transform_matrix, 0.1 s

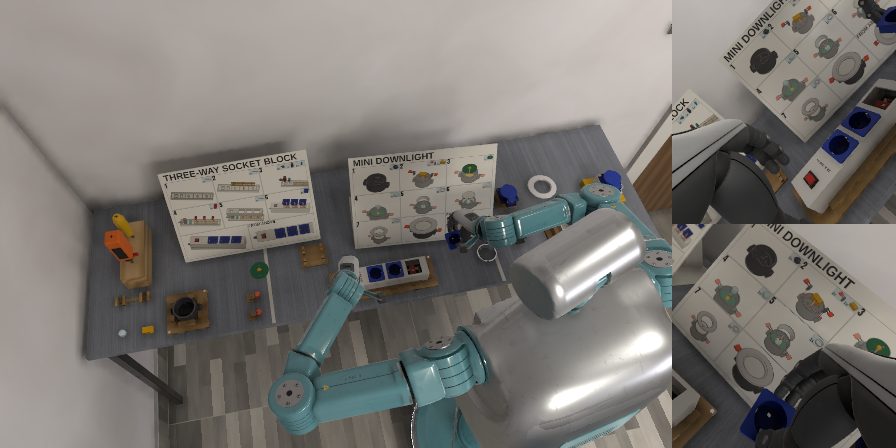R 437 -24 135, 2 13 -99, 100 -9 1, 37, tips 16 20 125, 21 72 125, 4 73 125. L 411 304 154, 1 0 -100, -94 34 0, 66, tips 15 -6 124, 21 -87 125, 4 -88 125. Base. Camera -141 499 1498, 47 -14 -87, -36 -93 -4
right matrix: 0.091 0.996 0.018 0.437 0.987 -0.093 0.133 -0.024 0.134 0.006 -0.991 0.135; gripper: 0.037; thumb: 0.016 0.020 0.125; index: 0.021 0.072 0.125; middle: 0.004 0.073 0.125
left matrix: -0.338 -0.941 0.006 0.411 -0.941 0.338 0.004 0.304 -0.006 -0.004 -1.000 0.154; gripper: 0.066; thumb: 0.015 -0.006 0.124; index: 0.021 -0.087 0.125; middle: 0.004 -0.088 0.125
base: 0.000 0.000 0.000

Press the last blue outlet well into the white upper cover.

right matrix: 0.138 0.990 0.022 0.433 0.980 -0.140 0.144 0.038 0.146 0.002 -0.989 0.126; gripper: 0.023; thumb: 0.017 0.034 0.122; index: 0.021 0.064 0.123; middle: 0.004 0.070 0.124
left matrix: -0.339 -0.941 0.006 0.411 -0.941 0.339 0.003 0.303 -0.004 -0.005 -1.000 0.154; index: 0.021 -0.088 0.125
